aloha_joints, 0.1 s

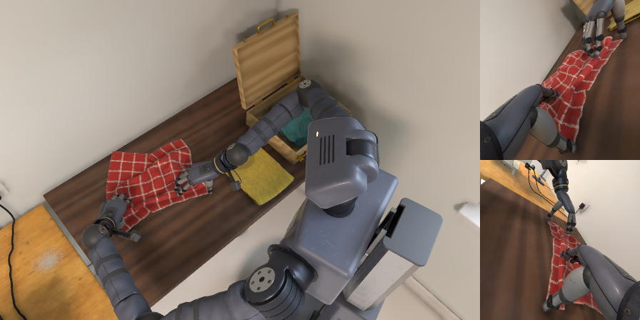R joints 68 43 -99 113 23 -36 57, 495 -40 26, 17 17 -97, 70 67 24, 96, tips 15 -8 124, 21 104 125, 4 105 125, -13 105 122, -28 103 103. L joints 49 37 -52 72 95 -52 -52, 627 163 26, 12 -21 -97, -45 86 -24, 96, tips 13 9 123, 21 -104 125, 4 -104 126, -13 -105 121, -28 -103 103. Torso joints 636. Base. Camera 14 508 1266, 28 -49 -82, -84 -54 4
[0.851, 0.652, -0.904, 1.259, 1.651, -0.901, -0.913, 1.00, 0.013, 0.009, 0.123, 0.021, -0.104, 0.125, 0.004, -0.104, 0.126, -0.013, -0.105, 0.121, -0.028, -0.103, 0.103, 1.187, 0.751, -1.729, 1.979, 0.394, -0.634, 0.994, 1.00, 0.015, -0.008, 0.124, 0.021, 0.104, 0.125, 0.004, 0.105, 0.125, -0.013, 0.105, 0.122, -0.028, 0.103, 0.103, 0.636, 0.000, 0.000, 0.000]

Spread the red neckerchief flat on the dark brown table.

[0.833, 0.659, -0.900, 1.269, 1.653, -0.889, -0.910, 1.00, 0.018, 0.009, 0.123, 0.021, -0.104, 0.125, 0.004, -0.104, 0.126, -0.013, -0.104, 0.122, -0.028, -0.103, 0.103, 1.169, 0.754, -1.724, 1.980, 0.372, -0.640, 1.005, 1.00, 0.018, -0.013, 0.122, 0.021, 0.104, 0.125, 0.004, 0.104, 0.126, -0.013, 0.105, 0.122, -0.027, 0.102, 0.103, 0.635, 0.000, 0.000, 0.000]
